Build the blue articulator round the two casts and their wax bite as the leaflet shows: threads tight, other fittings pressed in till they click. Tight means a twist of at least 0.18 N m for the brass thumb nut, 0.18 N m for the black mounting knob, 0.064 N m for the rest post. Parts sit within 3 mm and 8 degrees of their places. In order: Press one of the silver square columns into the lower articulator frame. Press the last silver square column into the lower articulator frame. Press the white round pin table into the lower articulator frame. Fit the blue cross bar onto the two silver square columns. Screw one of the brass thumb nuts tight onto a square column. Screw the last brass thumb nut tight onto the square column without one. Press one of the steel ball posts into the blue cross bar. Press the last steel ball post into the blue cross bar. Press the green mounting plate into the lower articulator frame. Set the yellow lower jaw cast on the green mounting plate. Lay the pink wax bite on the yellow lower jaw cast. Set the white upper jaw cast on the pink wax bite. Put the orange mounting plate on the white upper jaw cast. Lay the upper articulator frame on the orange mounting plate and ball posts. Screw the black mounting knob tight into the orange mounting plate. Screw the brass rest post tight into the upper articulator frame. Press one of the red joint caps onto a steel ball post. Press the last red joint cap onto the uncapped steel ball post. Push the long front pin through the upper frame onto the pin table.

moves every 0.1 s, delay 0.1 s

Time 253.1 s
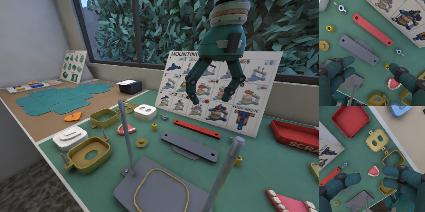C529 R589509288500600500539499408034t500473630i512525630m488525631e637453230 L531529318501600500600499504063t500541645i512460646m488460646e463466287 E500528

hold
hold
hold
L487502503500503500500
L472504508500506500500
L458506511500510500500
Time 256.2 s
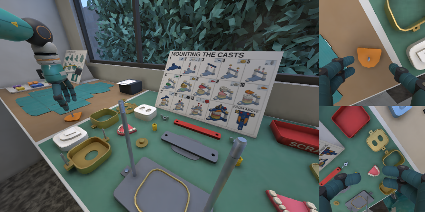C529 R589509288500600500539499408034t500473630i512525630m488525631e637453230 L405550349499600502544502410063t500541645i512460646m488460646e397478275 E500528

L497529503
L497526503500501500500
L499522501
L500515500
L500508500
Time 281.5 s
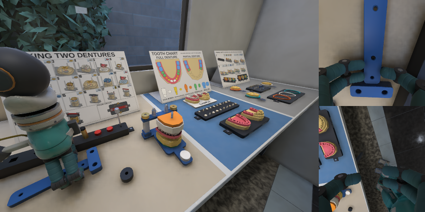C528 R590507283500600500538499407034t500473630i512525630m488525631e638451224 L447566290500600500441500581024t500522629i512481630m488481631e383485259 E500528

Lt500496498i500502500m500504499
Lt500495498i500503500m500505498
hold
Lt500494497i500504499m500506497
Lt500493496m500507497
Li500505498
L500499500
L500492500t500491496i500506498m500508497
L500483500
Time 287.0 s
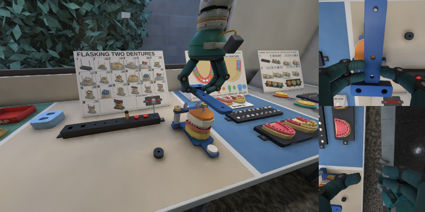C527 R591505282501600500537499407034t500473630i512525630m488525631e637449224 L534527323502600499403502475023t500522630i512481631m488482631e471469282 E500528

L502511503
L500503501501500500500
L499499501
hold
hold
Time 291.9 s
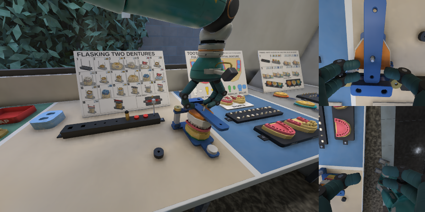C527 R591505283500600500537499407034t500473630i512525630m488525631e637449224 L532536324501600501402501479040t500529630i512472631m488472631e470474282 E500528

L479485483500513500500
L469493475499519500500
L462498469499524501500
L455503463499528501500
L455513463499531500500
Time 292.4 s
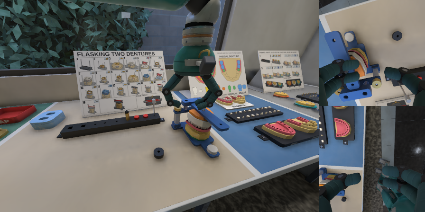C527 R591505282500600500537500407034t500473630i512525630m488525631e637449224 L513534308500600501402500521040t500529630i512472631m488472631e444473287 E500528

L461528468499531500500
L472538477499528501500
L485539487499523501500
L495529494499516500500
L499514498
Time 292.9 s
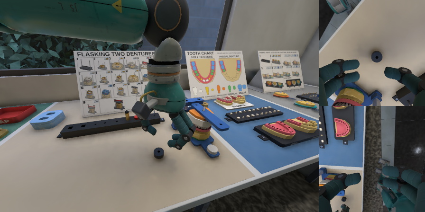C527 R591505283500600500537499407034t500473630i512525630m488525631e637449224 L503551300500600499419500559040t500529630i512472631m488472631e431482286 E500528

L500504500500502500500
hold
hold
L496511504
L493522507
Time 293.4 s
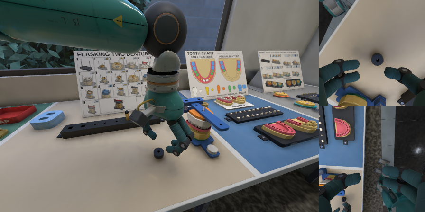C527 R591505282500600500537499407034t500473630i512525630m488525631e637449224 L502553300500600500420500559040t500529630i512472631m488472631e430483285 E500528

L493527507
L495527506
L497523503501500500500
L499516500
L500508500
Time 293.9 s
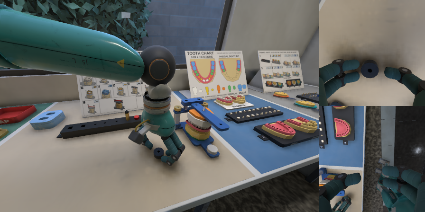C527 R591505282500600500537499407034t500473630i512525630m488525631e637449224 L500566303500600500420500559040t500529630i512472631m488472631e430490284 E500528

hold
hold
L500501500t500495500i500504500m500504500
Lt500494500i500505500m500505500
Li500505500m500505500
Li500505500m500505500
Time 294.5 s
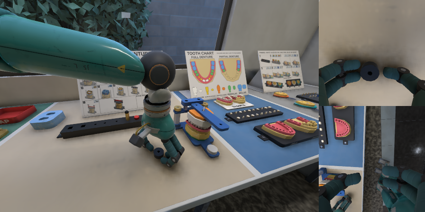C527 R591505283500600500537499407034t500473630i512525630m488525631e637449224 L500566303500600500420500559031t500524629i512476630m488476630e430490284 E500528

Li500505500m500505500
Lt500498500i500505500m500505500
Lt500497500i500505500m500505500
Lt500499500i500505500m500505500
Li500501500m500501500
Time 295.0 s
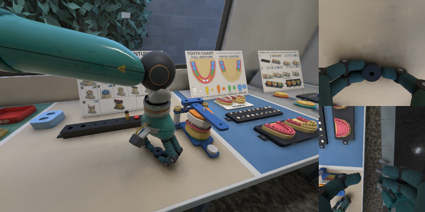C527 R591505282500600500537499407034t500473630i512525630m488525631e637449224 L500566303500600500420500559023t500523629i512482631m488483631e430490284 E500528

Lt500497499i500502499m500502499
Lt500494497i500503498m500503498
Li500504498m500504498
Lt500493498i500506498m500506498
hold
hold
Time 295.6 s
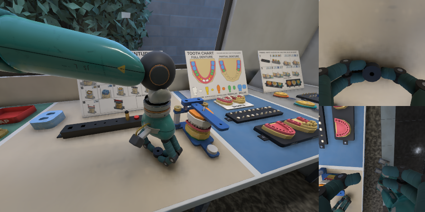C527 R591505282500600500537499407034t500473630i512525630m488525631e637449224 L500566303500600500420500559022t500521629i512483630m488483630e430490284 E500528

L500490500
L500477500500499500500
L500462501500496500500
L500452500500493500500
L504444502500490499500
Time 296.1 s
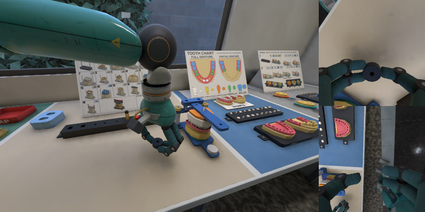C527 R591505282500600500537499407034t500473630i512525630m488525631e637449224 L500551303500600501416500555022t500521629i512483631m488483631e428482285 E500528

L510443505500488499500
L524451513500487500500
L539463520500486500500
L550478524500486500500
L553492526500487500500
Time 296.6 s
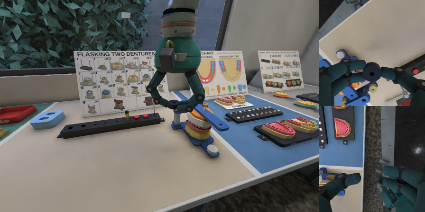C527 R591505283501600499537499407034t500473630i512525630m488525631e637449224 L515528311501600501405501532021t500521629i512483631m488483631e444470288 E500528

L550501525500488499500
L542506522501490499500
L527513514502493499500
L513517507
L504513503501499500500
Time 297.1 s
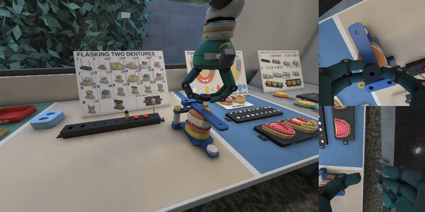C527 R591505282501600500537499407034t500473630i512525630m488525631e637449224 L534532320502600501401501517021t500521629i512483631m488483631e467472284 E500528

L501505502
hold
hold
hold
L500502500
L500504500
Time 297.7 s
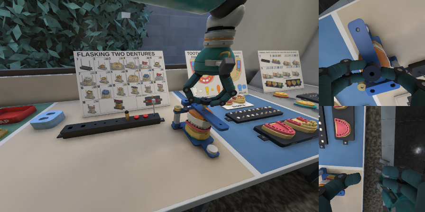C527 R591505283500600500537499407034t500473630i512525630m488525631e637449224 L534533320501600502401501517021t500521629i512483631m488483631e468472283 E500528

L500505500
L500504500500500501500
L500504500
L500505500
L500505500
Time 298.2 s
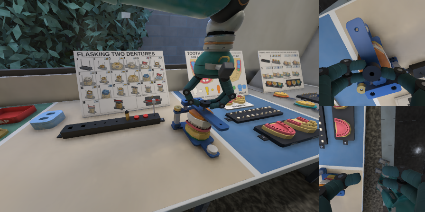C527 R591505282500600500537499407034t500473630i512525630m488525631e637449224 L534536320501600502401500517021t500521629i512483631m488483631e469474283 E500528

L500505500
L500505500
L500505500
hold
hold
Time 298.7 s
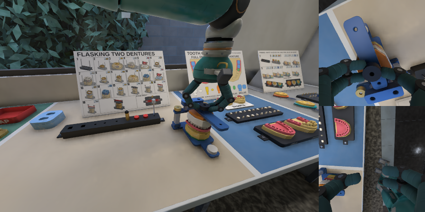C527 R591505282500600500537499407034t500473630i512525630m488525631e637449224 L534538320501600502401500517021t500521629i512483631m488483631e469475283 E500528

R487505503503510501500t500496500i500505501m500504500 L500503500t500492496i500507497m500507497
R473511506507522503500 L500504500500503500500t500488494i500510495m500510495
R464514508510531505500i500504500 L500503500500519500500t500487493i500511495m500511494
R460516508511537507500 L500503501500536500500m500511495
R457517508511540510500 L500503501500544500500
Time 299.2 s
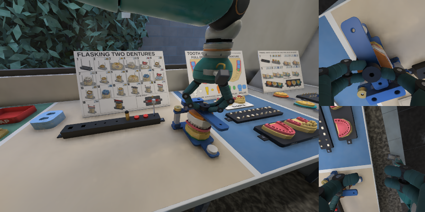C527 R579510285497599511502511401042t500470630i512529631m488529631e636453230 L534539320501600502406500535020t500520628i512483630m488483630e469475283 E500528

R458517508510540512500 L500502501500544500500
R459517508510539513500 L500502501500543500500
R458517509510539515500e488533532 L500502500501544500500
R456518509510539517500e482554535 L500502500501546499500
R462517507508534517500e479564529 L500503501500542500500
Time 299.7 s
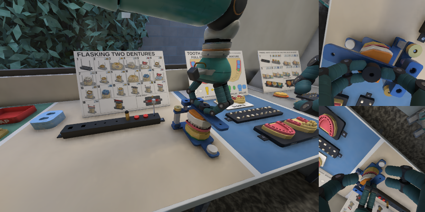C527 R556519291491593534432520429043t500470630i512529631m488529631e630471247 L534539320502600501461500592020t500520628i512483630m488483630e469474283 E500528

R472514505506526514500e479565517 L500503500500533500500
R478513504505520512500e471582507 L500502500500527500500
R480512505505518511500e460593498 L500502500500526500500
R484515503504517510500e460578490 L500503500500529500500
R491520502503511506500e478544485 L499502500501540500500
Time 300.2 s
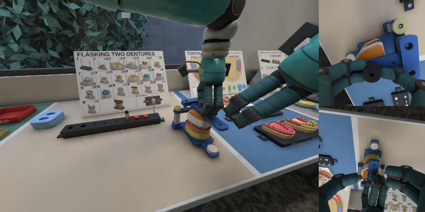C527 R541527294487586549404502471043t500470630i512529631m488529631e613512250 L534539320502600499524501597020t500520628i512483630m488483630e470474283 E500528

R496522500502505503500 L499502500501551500500
R499514500 L499503500501555500500
R500504500 L499503500500556500500
R500501500 L499503500500556500500
L499503500501556500500
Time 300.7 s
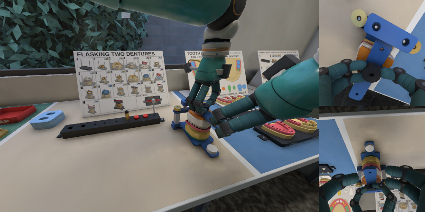C527 R540533294487585552403500475043t500470630i512529631m488529631e612518245 L534538320500600498590501543020t500520628i512484630m488483630e471474282 E500528

L499503501501556499500
L499503501500556500500
L499503501500556500500
L499503501500556500500
L499503501501556499500
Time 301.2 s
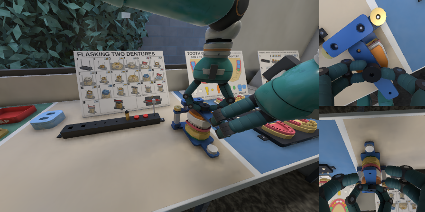C527 R540533294487585551403500475043t500470630i512529631m488529631e612518245 L534539320499600498583500445020t500521628i512484629m488484630e472473282 E500528

L499503501501556499500
L499503501500556500500
L499503501500555500500
L499503501500556500500
L499503501500556500500
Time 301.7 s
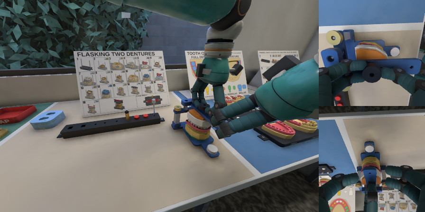C527 R540533294487585552403500475043t500470630i512529631m488529631e612518245 L534539320499600500496500400020t500521628i512484629m488484630e471473282 E500528

L499503501501556500500
L499503501500549500500
L499503501500528500500
hold
hold
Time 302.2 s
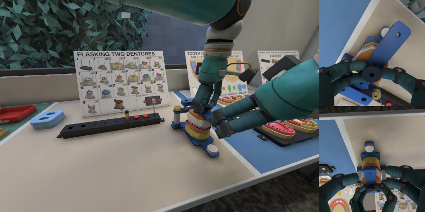C527 R540533294487585552403500475043t500470630i512529631m488529631e612518245 L534539320499600502428501431020t500520628i512484630m488484630e470472283 E500528

L500500500
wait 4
Lt500494498i500505498m500506498
Lt500500499i500501500m500501500
Lt500501500i500499500m500499500
Lt500502500i500498500m500497500
Lt500503500i500496500m500496500
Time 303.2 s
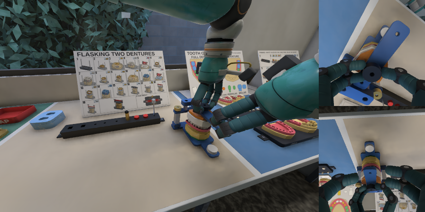C527 R540533294487585552403500475043t500470630i512529631m488529631e612518245 L534538320499600502428501431024t500523629i512482630m488482630e470472283 E500528

Lt500506500i500493500m500493500
Li500493500m500494500
Lt500502501
Lt500499501i500498500
hold
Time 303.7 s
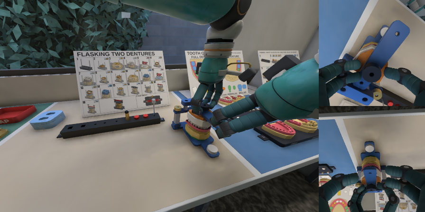C527 R540533294487585552403500475043t500470630i512529631m488529631e612518245 L534539320499600502428501431036t500528629i512474630m488475630e470472283 E500528

R500502502 L500500501500488500500
R500504506 L500499501499465499500
R500506509 L500498500499449499500
R499506510 L500499500499443500500
R499506510 L500500500499442500500
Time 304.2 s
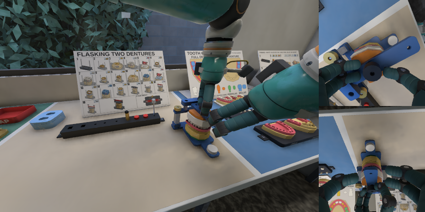C527 R540535297487585551403500475043t500470630i512529631m488529631e612518245 L534538320499600501485500401035t500526630i512474630m488475630e471472282 E500528

R500505510 L500500500499442500500
R500505509 L500500500499443500500
R499506506 L501500500499443500500
R499507504500500499500 L501500500500443500500
R499507503 L500500500500442501500
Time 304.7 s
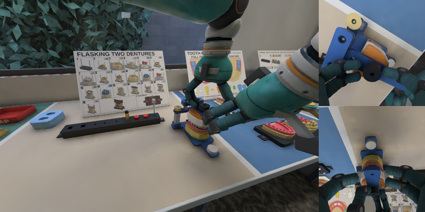C527 R540538301487585551403500475043t500470630i512529631m488529631e611519245 L534538320500600499580500440035t500526630i512474630m488475630e471472282 E500528

R499507504 L499500501500442501500
R499507504 L500500501500443500500
R499505503t500508500i500495500m500495500 L500500500500443500500
L500500500499443500500
Ri500495500m500495500 L500500500499443500500
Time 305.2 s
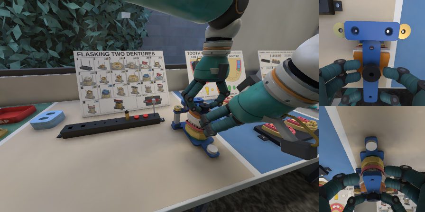C527 R539541303487585551403501475034t500475630i512526631m488526631e610520245 L534538321500600500591500542035t500526630i512474630m488475630e471472282 E500528

Rt500502500i500495500m500494500 L500500500500443501500e501504499
Ri500495500m500495500 L500501500500442501500
Rt500501500i500495500m500494500 L500501500499442500500
Rt500497499i500495500m500500499 L499500501499442500500
Rt500499499i500499500m500499499 L499500500500443501500
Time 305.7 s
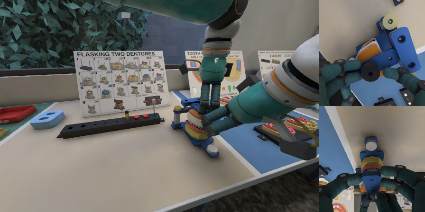C527 R539541303487585551403501475028t500475630i512519631m488521631e610520245 L534538321500600500495501600035t500526630i512474630m488475630e471473282 E500528

Rt500502498i500499499m500498498 L500500500500443501500
Rt500506498i500499499m500496499 L500500500499443500500
Rt500505499 L500500500499443500500
Ri500497499m500496499 L499500499499442501500
Rm500495499 L500500499500442501500t500494500i500505500m500505500
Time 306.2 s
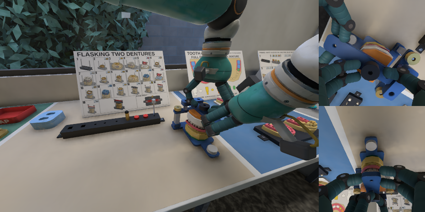C527 R539541303487585551403501475026t500477629i512520630m488520631e610520245 L534538321500600499415500553035t500526630i512474630m488475630e471473282 E500528

Rt500504499 L500501500500443501500
Ri500497499 L500501500500456500500i500505500m500505500
Rm500495498 L500501499500479500500i500505500m500505500
L500500500500494500500t500503500i500505500m500505500
Rt500505498i500496499 L500500500i500499500m500505500
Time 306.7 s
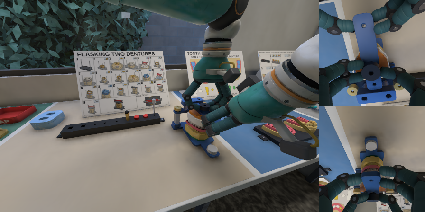C527 R539541303487585551403501475025t500477630i512519630m488520631e610520245 L534538320500600500400500494024t500522630i512480631m488481631e471473282 E500528

Lt500500499i500500499m500500499
Lt500496498i500502499m500501499
Li500503499
Rm500494498
Ri500496498 Lm500502499
L500501500t500495498i500504498m500504498
Rt500506498 L500502500t500492496i500507497m500506497
L500502500500513500500m500506497
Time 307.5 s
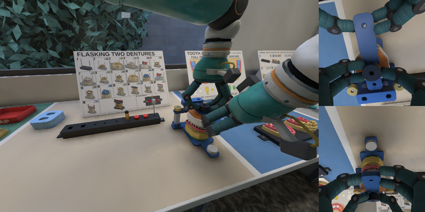C527 R539541303487585551403501475025t500477630i512519631m488520631e610520245 L534539321500600500400500494022t500521629i512481630m488483630e471473282 E500528

L500501500500536500500t500492497i500508498m500507498
L501501500500551500500m500507498
L500501500500556500500t500491496i500509497m500508497
L500501500501557499500t500489495i500510496m500509496
L500501501501557499500t500488495i500511496
